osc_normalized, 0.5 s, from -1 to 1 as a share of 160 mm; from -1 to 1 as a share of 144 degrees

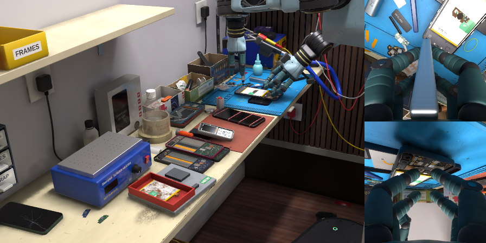R 378 -26 44, 54 46 -70, -65 76 0, 14, tips 19 -14 131, 19 15 131, -19 15 131, -19 -14 131. L 523 -17 79, 1 -3 -100, -71 71 -2, 7, tips 19 13 130, 19 -10 131, -19 -5 130, -19 6 130. Base. Camera -528 1255 645, 66 -62 -42, -70 -71 -5

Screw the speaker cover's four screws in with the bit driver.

[0.000, 0.000, 0.000, 0.000, 0.000, 0.000, 0.65, 0.000, 0.000, 0.000, 0.000, 0.000, 0.000, 0.000, 0.000, 0.000, 0.000, 0.000, 0.000, -0.127, 0.024, 0.007, -0.001, -0.002, 0.409, 1.00, 0.000, 0.000, 0.000, 0.000, 0.000, 0.000, 0.000, 0.000, 0.000, 0.000, 0.000, 0.000, 0.000, 0.000, 0.000]
